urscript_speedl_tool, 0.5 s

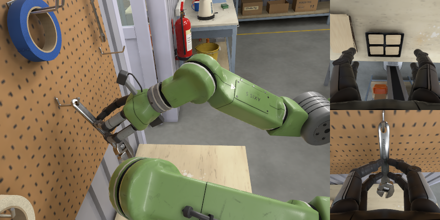R -183 363 463, -87 47 13, 15 0 99, 6, tips 18 -10 145, 18 13 145, -18 12 145, -18 -12 145. L -53 517 203, 0 100 0, 15 0 99, 126, tips 18 74 147, 18 -74 147, -18 -74 147, -18 74 147. Camera 845, -7 58 81, 99 11 0

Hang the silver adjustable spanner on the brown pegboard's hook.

speedl(in_tool([0.003, 0.001, 0.067, -0.01, 0.64, 0.00]), a=5) # right
rq_move(255) # right
set_thumb([0.000, 0.000, 0.000]) # right
set_index([0.000, 0.000, 0.000]) # right
set_middle([0.000, 0.000, 0.000]) # right
set_ring([0.000, 0.000, 0.000]) # right
speedl(in_tool([0.000, 0.000, 0.000, 0.00, 0.00, 0.00]), a=5) # left
rq_move(0) # left
set_thumb([0.000, 0.000, 0.000]) # left
set_index([0.000, 0.000, 0.000]) # left
set_middle([0.000, 0.000, 0.000]) # left
set_ring([0.000, 0.000, 0.000]) # left
